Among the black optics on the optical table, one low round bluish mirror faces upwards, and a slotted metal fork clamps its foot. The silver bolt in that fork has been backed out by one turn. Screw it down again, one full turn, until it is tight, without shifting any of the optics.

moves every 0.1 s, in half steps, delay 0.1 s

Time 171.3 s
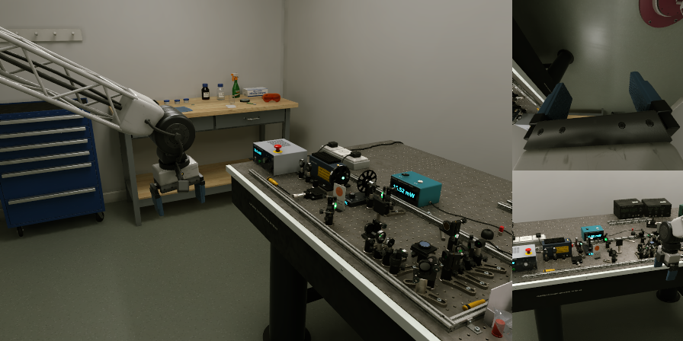C520 R454602464503599511414508450094e333483384

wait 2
Re496510497
hold
Re493518495
Re493522495
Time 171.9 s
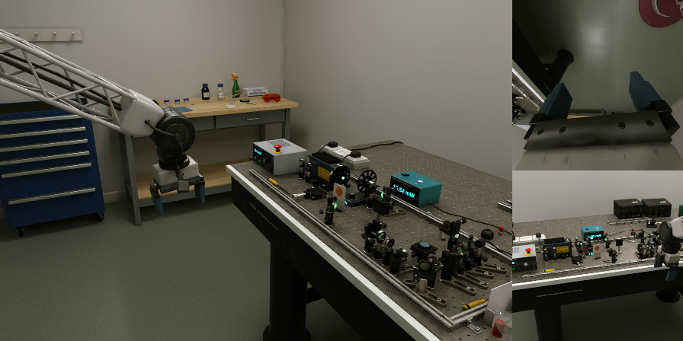C520 R454602464503599511414508450094e333485383

Re491522495
Re493520495
Re493520495
Re491520495
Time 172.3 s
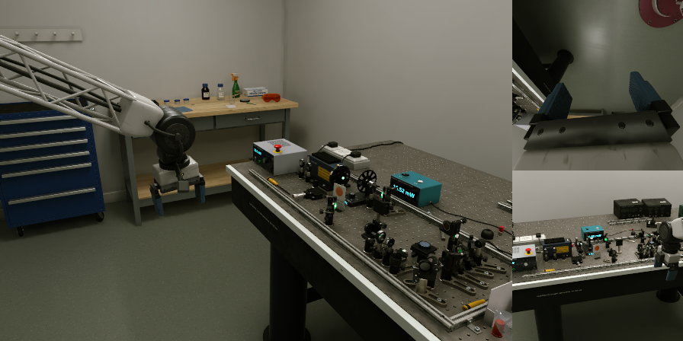C520 R454602464503599511414508450094e331489382

Re491522495
Re491524495
Re491524495
Re491524495
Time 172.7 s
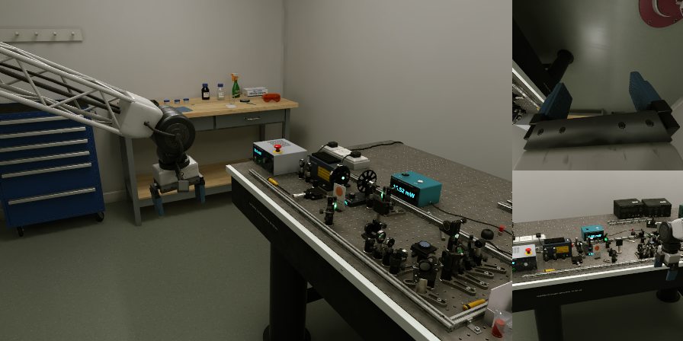C520 R454602464503599511414508450094e329494381

Re491526495
R502500502500500500460e493526495
R506500513503494496460e498518498
R510502528505484491460
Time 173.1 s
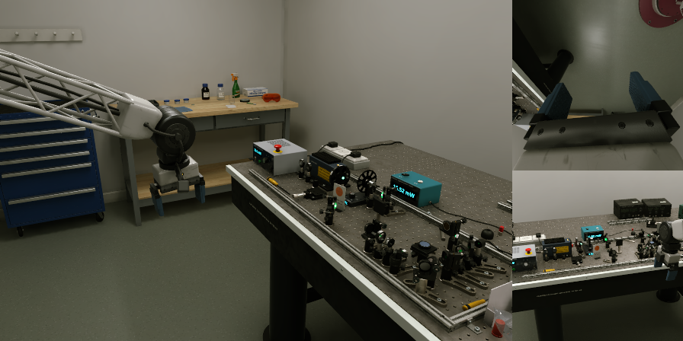C520 R454602464503599512414508449094e328499381

R521500555509470479500
R533502581512456469460
R544500607512444459460
R550500624511436451468
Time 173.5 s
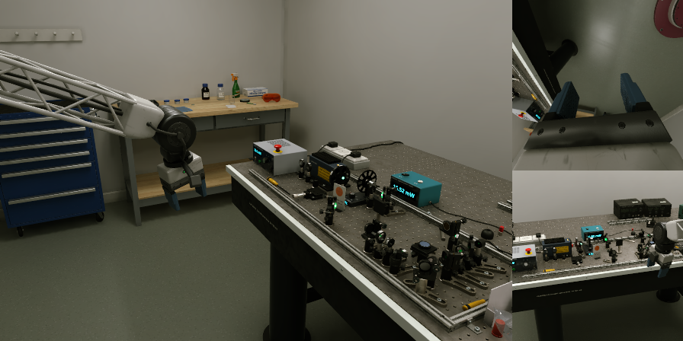C520 R459602478516597520432525431055e332500384

R553502634507434444500
R554500636504434440500e543524542
R552500636500436443500e550528551
R551500634493440449500e557528560
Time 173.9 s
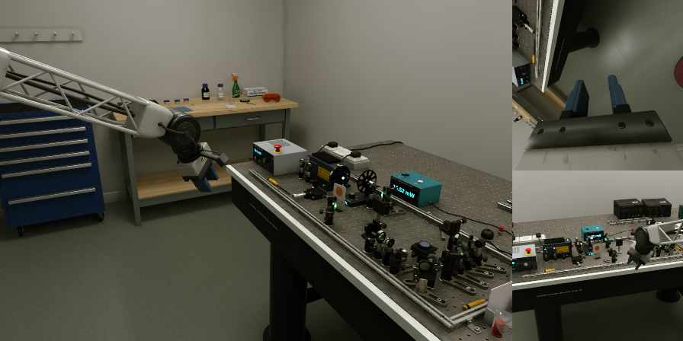C520 R471602505538585536485545412029e342505393

R551500634488444456500e558548566
R549502634483448463500e559570569
R547504627480452471500e559578572
R544504623479454475500e562560577
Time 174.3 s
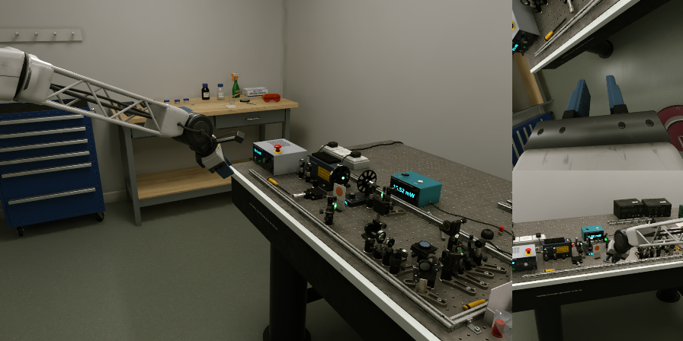C520 R481602533545577545532532411029e355517407

R543504617479454477500e564538579
R539504612479456477500
R538504608481458479500
R535506602480462485500
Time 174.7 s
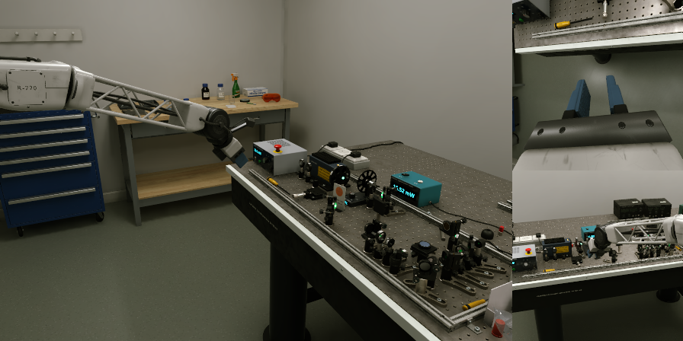C520 R490603557543577547563511423029e368523424

R534508595479464489500
R532510589479464493500
R530512581478464495500
R526512576480466497500
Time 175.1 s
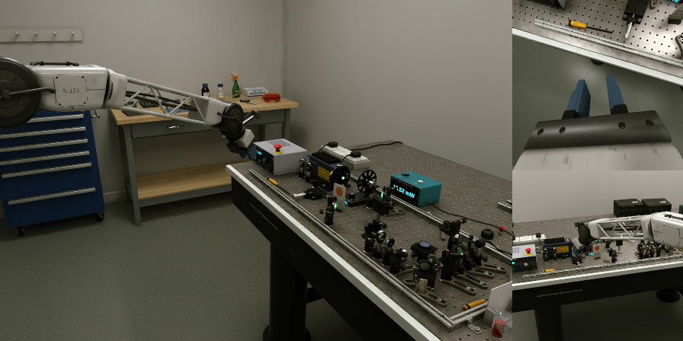C520 R497605576536582545581496442029e380529441

R524510574480468499500e551542569
R523512570482470502500
R519510565483470504500
R520512563483470504500
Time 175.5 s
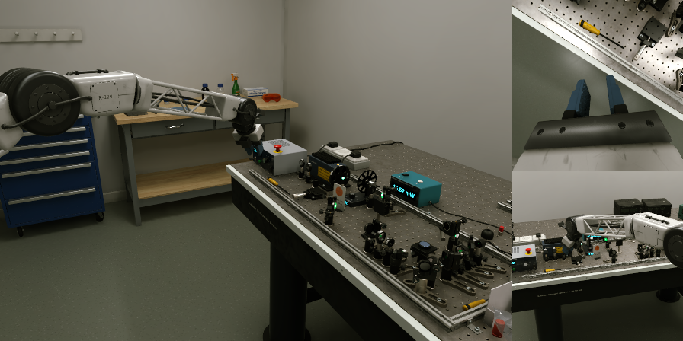C520 R502607591526588540593489464029e391538455

R522510561483470504500
R520510559485472504500
R519510555488474502500
R519510555490474503500
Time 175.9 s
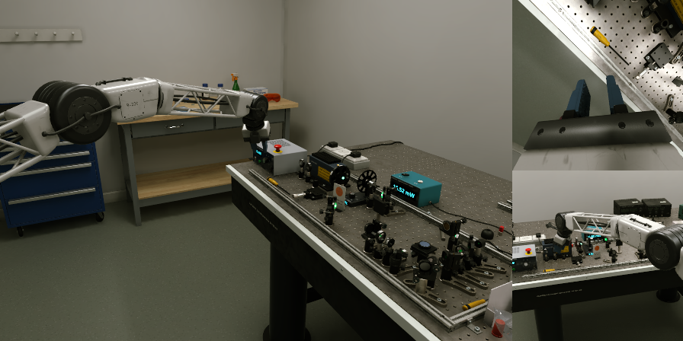C520 R506609604515593534598489485029e400547469

R519510553489474505500
R515512551491474505500
R514516548491476505500
R514516546491476505500
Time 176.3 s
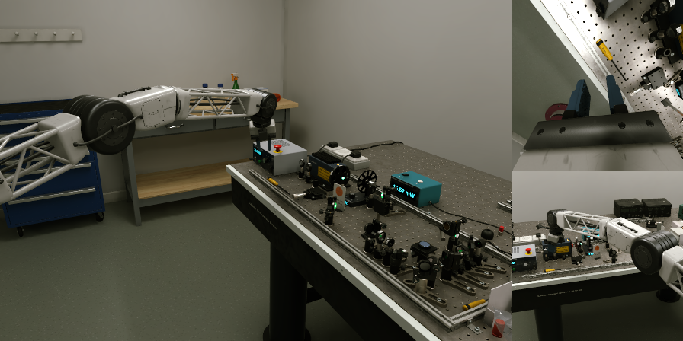C520 R509611615507596529600492505029e409557481

R516518545493476505500
R514522542493476505500
R513538542493474505500e536578549
R511550540495472505500e534594549
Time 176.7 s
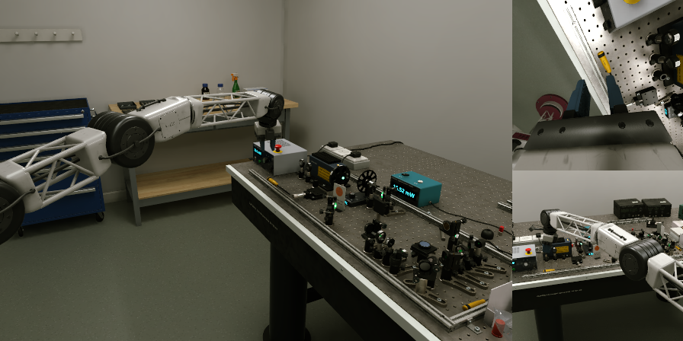C520 R512616624498597523597496523029e417572492

R510556530496476503500e527576538
R507554521496480501500e519548527
R504540513498486502500e512530518
R503530508500492502500
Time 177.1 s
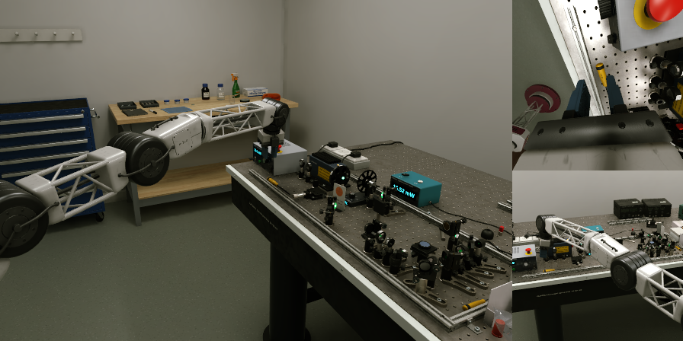C520 R514627630492598519592500539029e421584498

R501514504500496500500
hold
hold
hold
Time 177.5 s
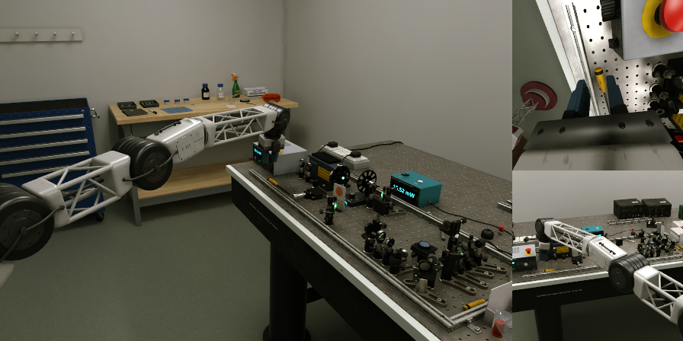C520 R515630631492598519591500541029e422586499

hold
R502508502
R501520506
R501538510
R498548512
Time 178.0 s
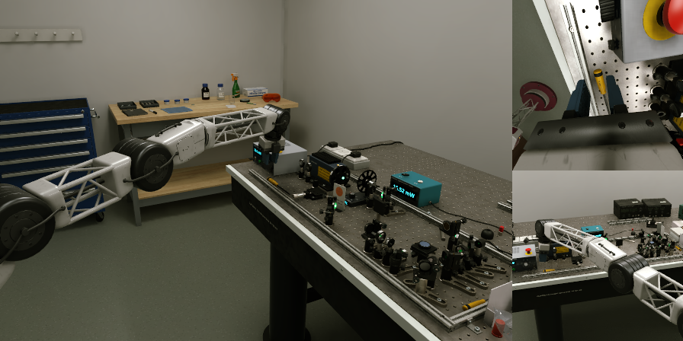C520 R515633632492598519591500541029e422588500

R499558510
R499558504
R502552500
R500542500
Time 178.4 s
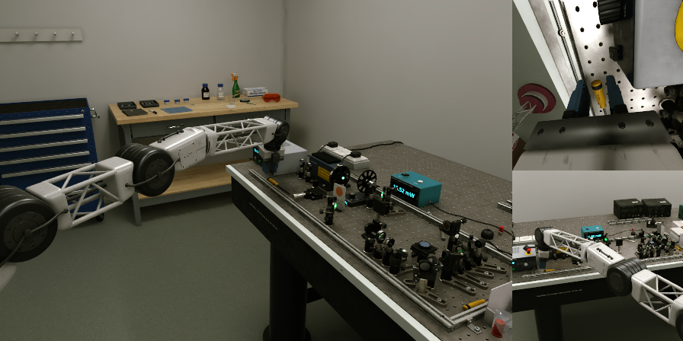C520 R515645633492598519591500541029e422592501

R500532500
R500526500
R500518500
R500514500
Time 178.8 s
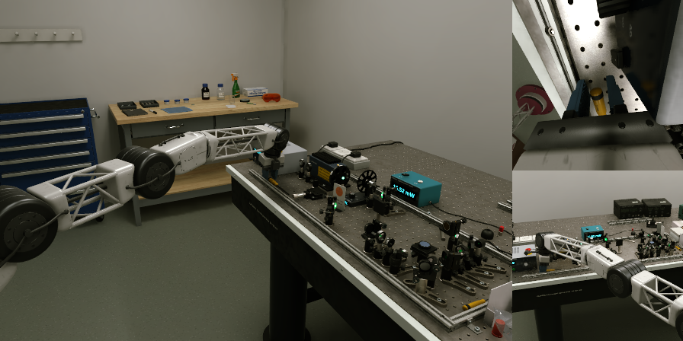C520 R515651633492598519591500541029e422593501

hold
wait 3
R500500500500500500497
R500500500500500500496
hold
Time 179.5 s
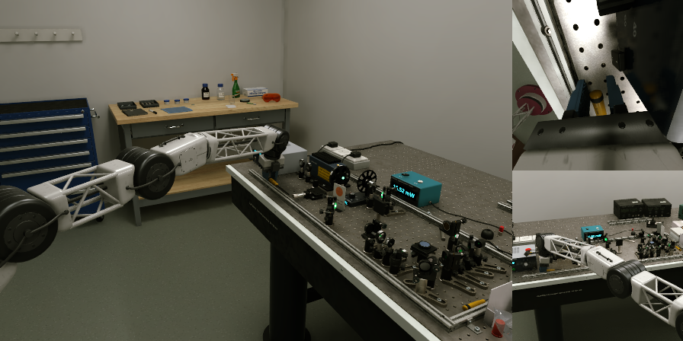C520 R515652633492598519591500541029e422594501

hold
R500500500500500500497
hold
R500500500500500500497
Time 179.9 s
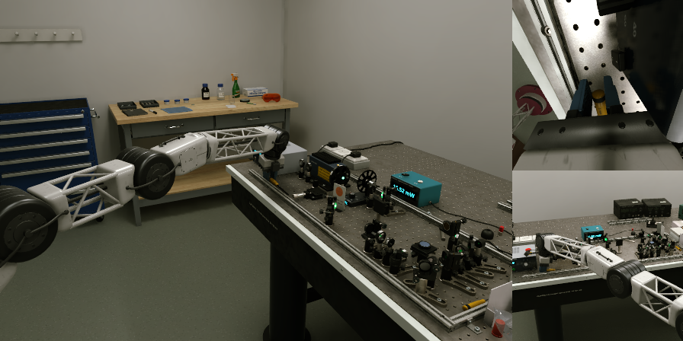C520 R515652633492598519591500541022e422594501

hold
R500500500500500500497
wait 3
R500492500e500506500
R500480500
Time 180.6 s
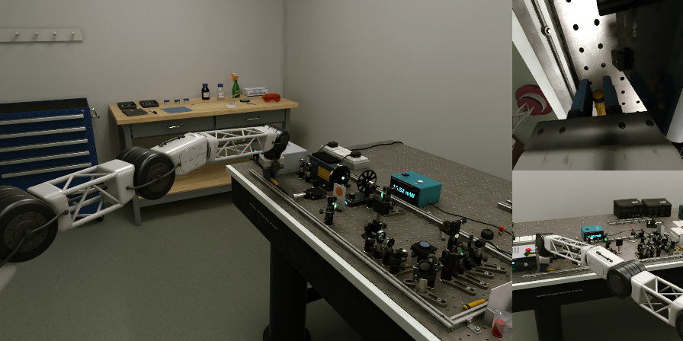C520 R515651633492598519591500541020e422594501

R500456500504500501500
R502432498508504501500
R509408493516510500500
R513398490526514499500
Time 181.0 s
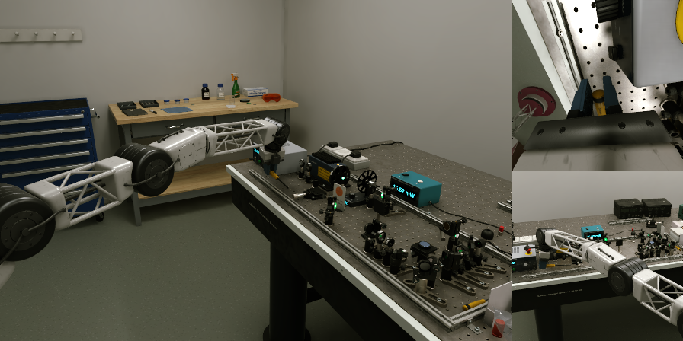C520 R515638633492596525592498538020e422587498

R518396486536518501500e487398444
R520400485544522504500e486376436
R525408481550524507500e485388429
R525418479552524507500
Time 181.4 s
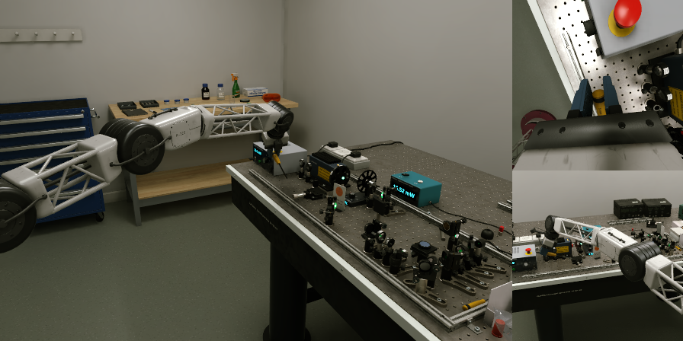C520 R520618630496584554597491522020e419565485

R525430477554522507500
R525440477555520509500
R523450479555516511500
R523456481555512511500
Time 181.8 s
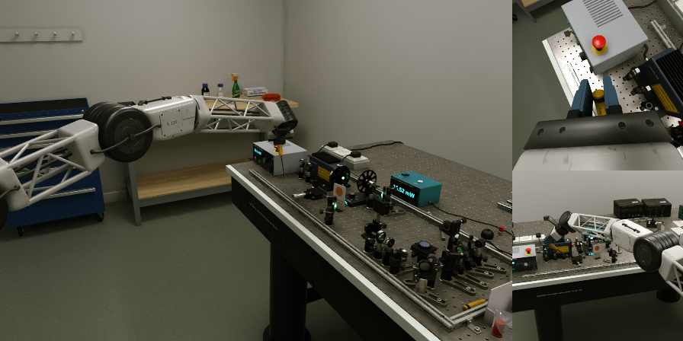C520 R524604625501557582600492504020e416557472

R520466485555508509500
R517478492556506507500
R514494498556504505500
R510506501554504503500
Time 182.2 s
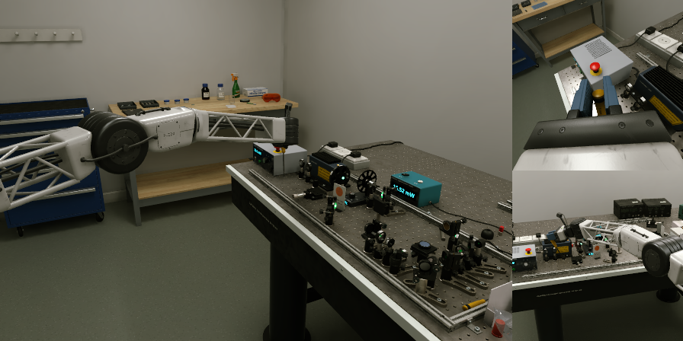C520 R528599623503521598600498497020e416565466

R507522495550502503500
R504536486546500502500
R502544482534500501500
R498544484524500499500e504534499
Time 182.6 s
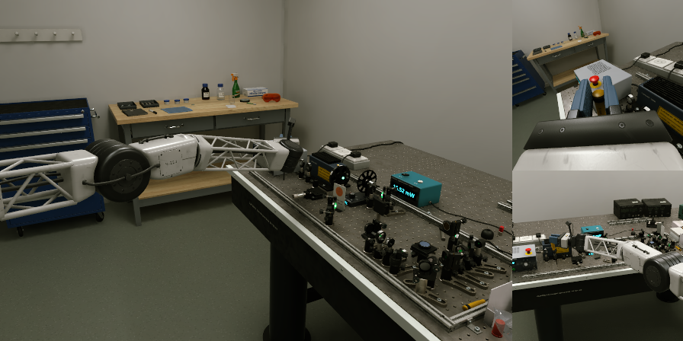C520 R530606620505491599600500495020e416581464

R498534488e506510501
R499528492e504504501
R500516488
R498514482494498499500
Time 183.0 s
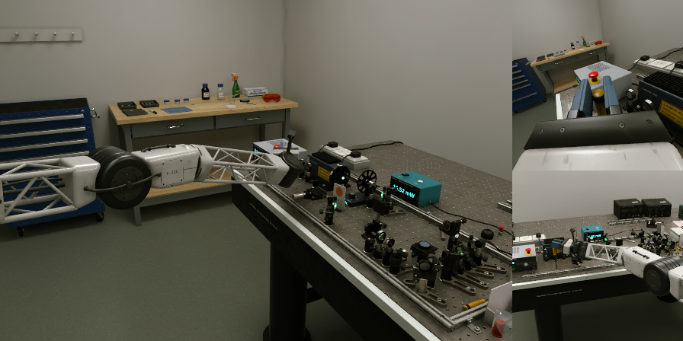C520 R530611618505485599600500495020e416582464

R498514473484498500496
R498516467475500503508
R500518472465500503500
R499518480455500502500
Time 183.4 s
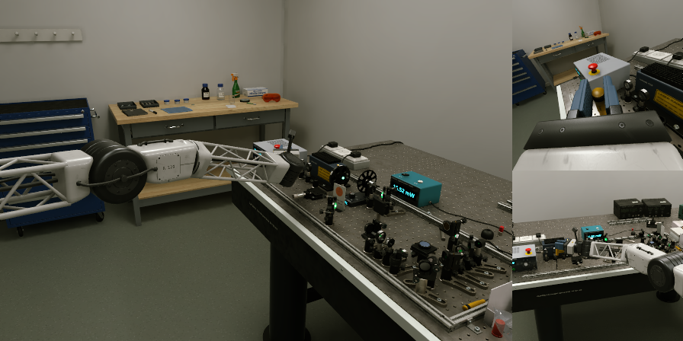C520 R529613612504501600600500496021e415574460

R497516490447500501500
R499512494445500501500
R498508498445500503500
R500508498445500503500
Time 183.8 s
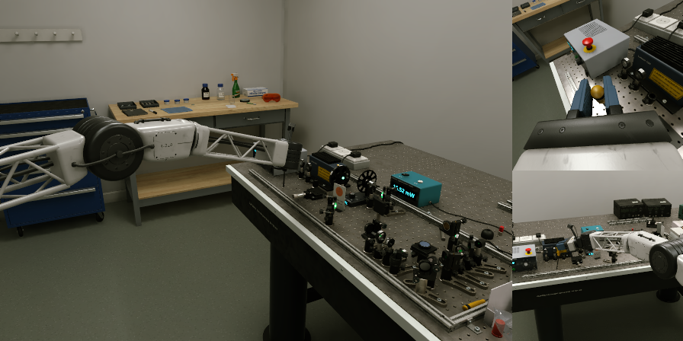C520 R529615610504538593600500496021e415559461

R500506500443500502500
R500506500443500502500
R500506500443500500500
R500508502443500500500
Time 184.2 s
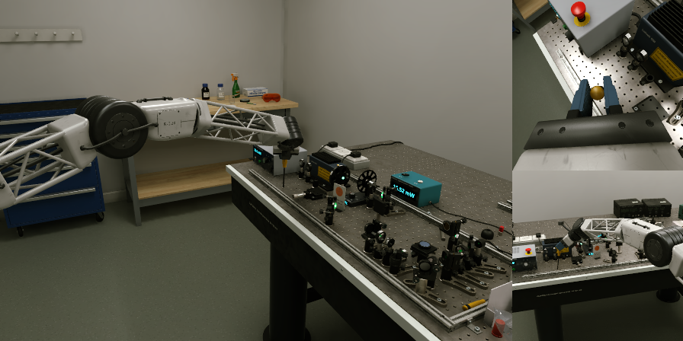C520 R529617610503571571600500496021e418551468

R500508502443500502500
R502510502445500503500
R501512504447500501500
R499514506447500501500
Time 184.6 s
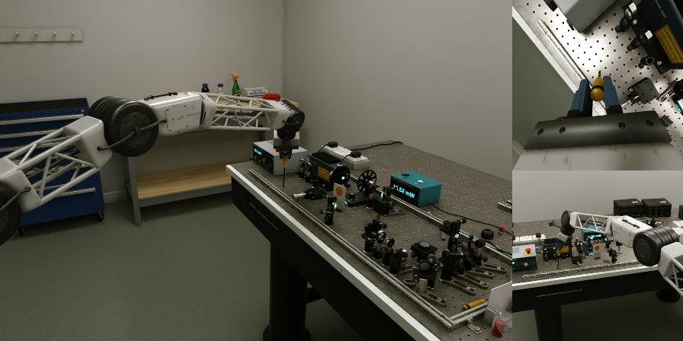C520 R529618611502592538600500496021e421556479

R499522506453500502500
R501532508463500503500
R501540510474498501500
R499546510484498500500
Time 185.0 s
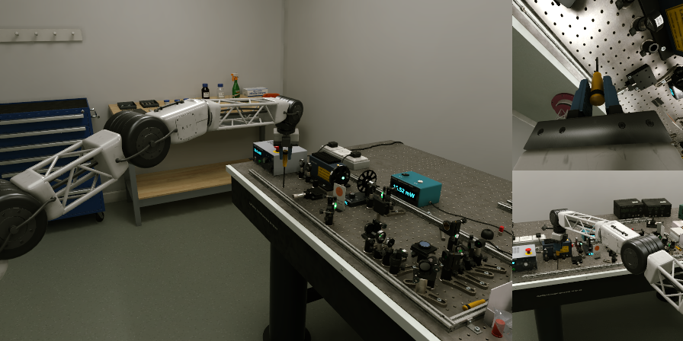C520 R529621612501599512600500496021e425568489

R499546508492500501500
R499538506
R500532502
R500520500
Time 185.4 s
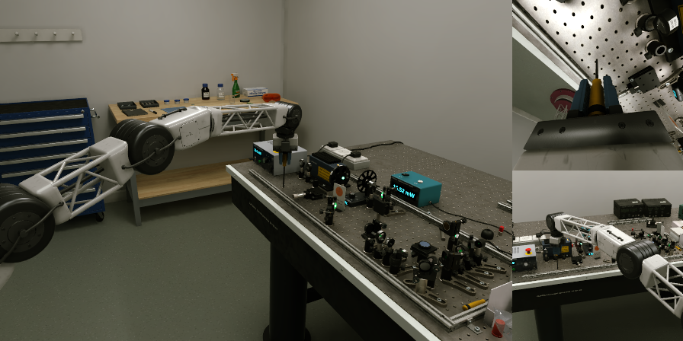C520 R529627613501600508600500495021e426572492

R500516500
hold
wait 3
R498508500502498500500
R494506497504498501500
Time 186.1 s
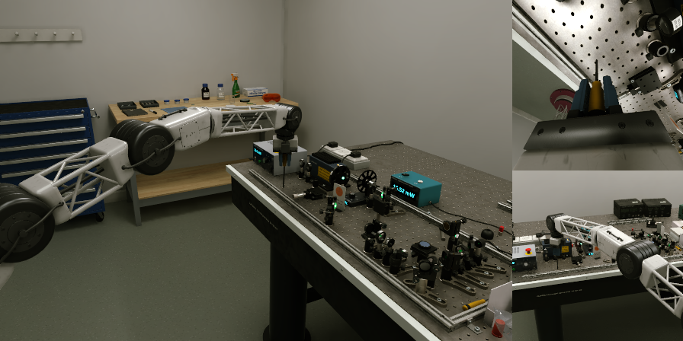C520 R529628613501600508600500495020e425572491

R494508497
R495512495
R497512494494500503500
R499514494486500502500
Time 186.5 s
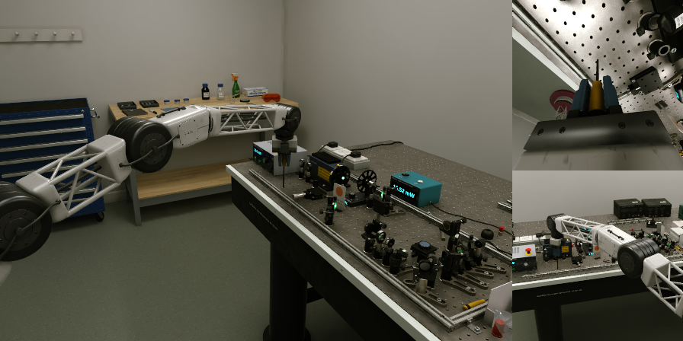C520 R528628612501600509600499495021e425570491

R499512494484498502500
R499512494488498502500
R499512496492500501500
hold
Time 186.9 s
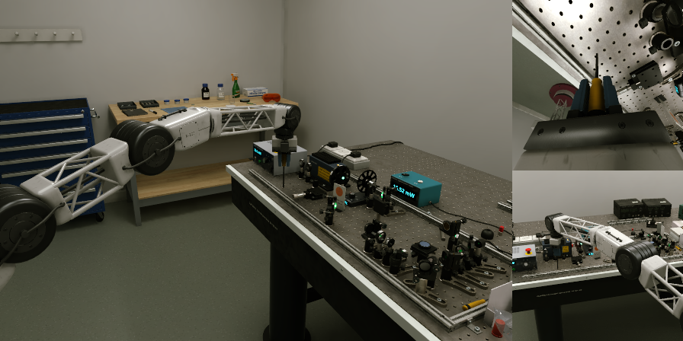C520 R528627611500600500600500495021e426573493

hold
R500514500500498502500
hold
hold
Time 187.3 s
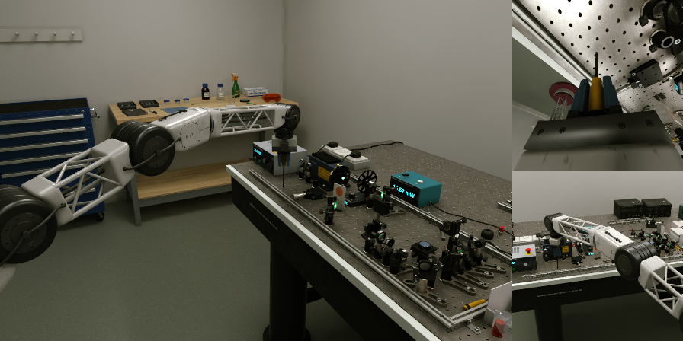C520 R528627611501600499600499495020e426573493

R499510504496498501500
R501508506492498501500
R501508508492500501500
R501510506
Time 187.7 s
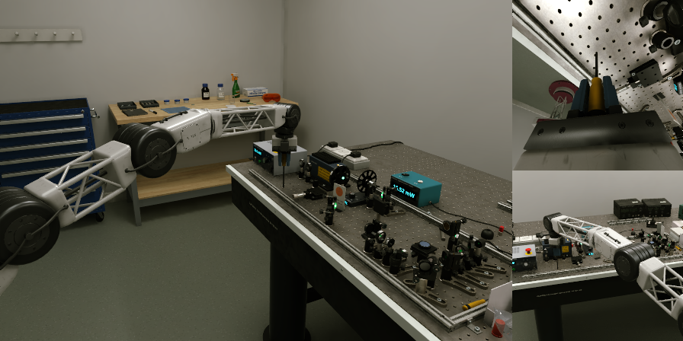C520 R528627612500600495600500495020e427577496

R499512506502498500500
R499514506510498501500
R499514508512498502500
R499514506510500501500
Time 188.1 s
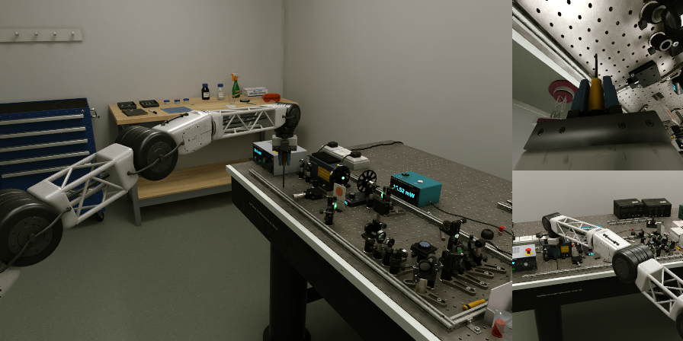C520 R529627613500600498600500495021e426576495

R499514504506500501500
hold
R498514502502498500500
hold
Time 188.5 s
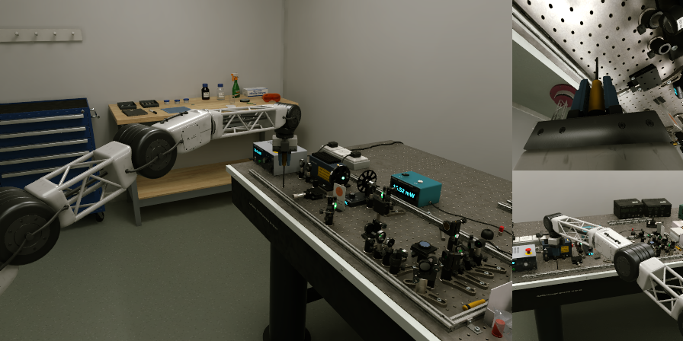C520 R529628613500600501600500495020e426575494

hold
hold
R500506500502498502490
R500494500
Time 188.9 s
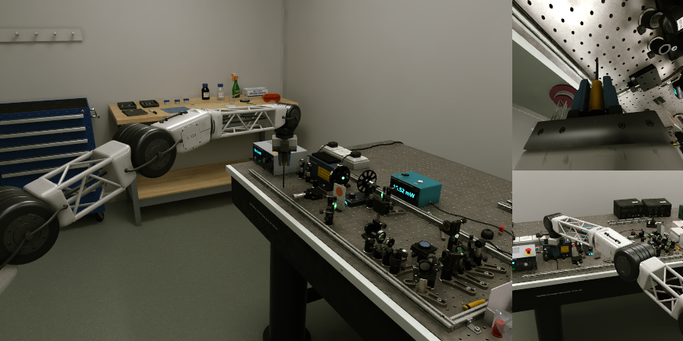C520 R529628613500600502600500495020e426575494

R498472498502502498500
R497444496507504495500
R493416491513510492500e476422469
R488404482518516486500e464390453
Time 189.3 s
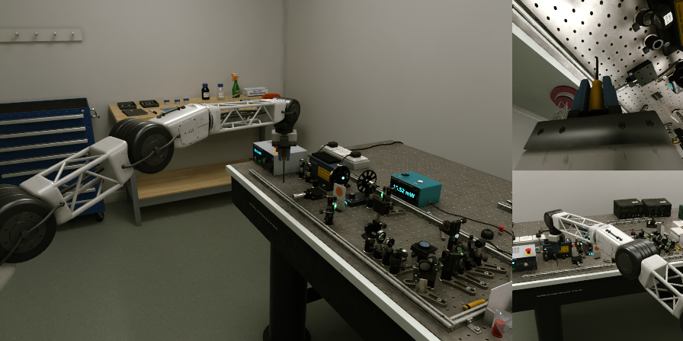C520 R528618612504600506600497492020e424567491

R491398464525520481500e451358433
R499408445529524478500e445344416
R512432423529526478500e450350405
R525454404529526478500e456368403
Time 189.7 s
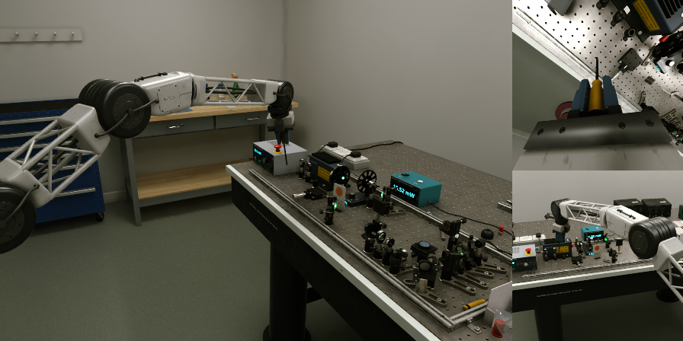C520 R528599602521595523595485473020e413537475

R539474390529526478500
R544484383529524480500
R548490379529524482500
R552492382529524482500
